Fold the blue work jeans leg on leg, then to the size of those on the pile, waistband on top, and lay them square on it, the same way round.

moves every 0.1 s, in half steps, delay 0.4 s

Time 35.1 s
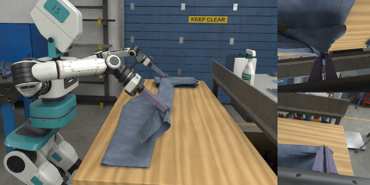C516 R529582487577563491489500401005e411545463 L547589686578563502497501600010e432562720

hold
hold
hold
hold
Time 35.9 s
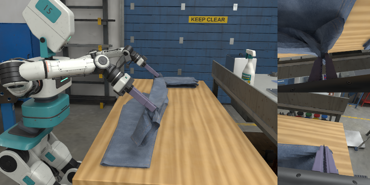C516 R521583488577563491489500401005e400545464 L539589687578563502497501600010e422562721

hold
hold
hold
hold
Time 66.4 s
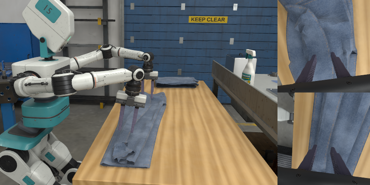C516 R492621522486599501599514492045e435559486 L521621658502600500599498485047e451548688

L506512501500498496500
hold
hold
hold
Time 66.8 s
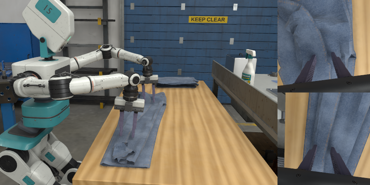C516 R493627523493600500599507492045e433561483 L524627658509600499599491487050e450549690

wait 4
R502502500
hold
hold
hold
R498500500500500498497 L498502500500500500497
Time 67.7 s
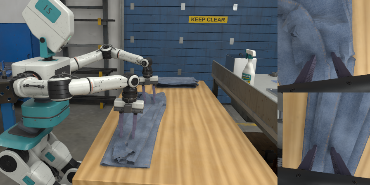C516 R493628522494600500600506492045e433561482 L524629658510599499599490488051e450549690

R496502500 L496502500
R496502500 L494502501
R496502500 L494502501500502498497
R494500501500500502497 L492502501
R494500501 L492502501500500500497
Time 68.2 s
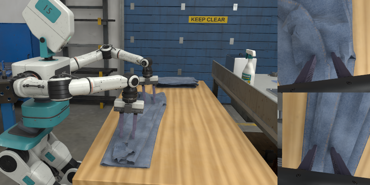C516 R493629523495600500600505492045e433561482 L524629658510599499599490488050e450549690

R496500500500500500497 L494502501
R496500500 L494502501500500500497
R494500501500500500497 L492502501
R494500501 L492502501500500500497
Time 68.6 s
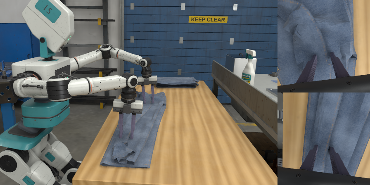C516 R492629523495600500600505492039e432562481 L523629658511599498599489487044e449549692

R494500501500500500497 L494502501
R496500500 L494502501500500500497
R496500500500500500497 L492502501
R494500501 L494502501500500500497
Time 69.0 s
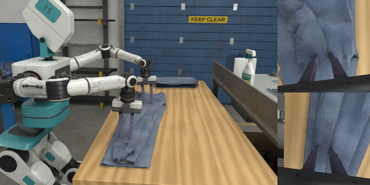C516 R491629523495600500600505492033e432562481 L522629658511599499599489487038e448548693

R496500500500500500497 L496502500
L498502500500500502497
R500500500500500500497
L500500500500500500497
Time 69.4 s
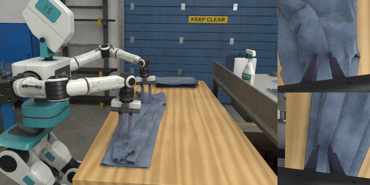C516 R490629523495600500600505492027e431562480 L520629658511599499599489487031e447548694

R500500500500500500497
L502502500500500498497
R500502498500500500497 L502502500
L502500500500500500497
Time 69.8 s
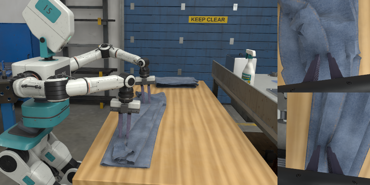C516 R489629523495600500600505492021e431561480 L520629658510599499599490487025e448548694

R500502500500500500497
L500502500500500500497
R500500500500500502497
L500500500500500500497
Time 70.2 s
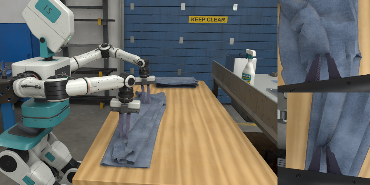C516 R489629523495600500600505492016e431561479 L520629658511599499599489487019e447548694

R500500500500500500497
L502500500500500500497
R500500500500500500497
L500502500500500500497
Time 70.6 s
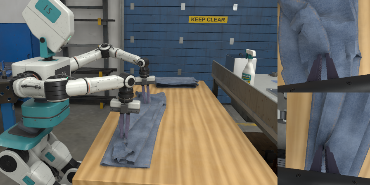C516 R489629523495600500600505492010e431562480 L520629658510599499599489487014e447548694

hold
L500502500500500500510
L498498500
R500502500500500500507 L492492501500500504525
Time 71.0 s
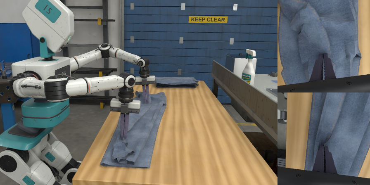C516 R489629523495600501600505492003e431562480 L520629658510599499599490487005e447548694

L486486501501500508500
L482480500501500510532
L480478500501500512500
L480480502501500512510
L482484502501500510500
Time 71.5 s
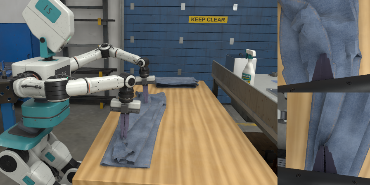C516 R489629523495600501600505492003e431562480 L519628658509600499599491487008e447547694

L484486502501500508500
L490490501501500506500
hold
hold
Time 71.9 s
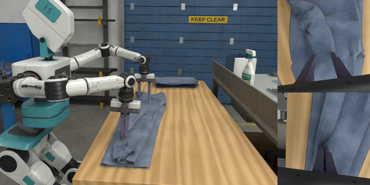C516 R489629523495600501600505492003e431562480 L515624659501600500599499487050e448546692

L500500500
hold
R498500500 B501500500
R494500501 B502500500
